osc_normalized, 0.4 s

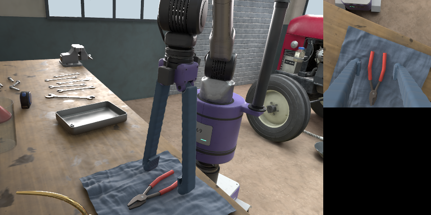R 756 247 41, 0 0 -100, 5 100 0, 100. Camera 1226 577 472, -73 -57 -39, -64 77 7

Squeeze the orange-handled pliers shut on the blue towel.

[-0.003, -0.003, 0.508, -0.001, 0.004, 0.000, -0.27]
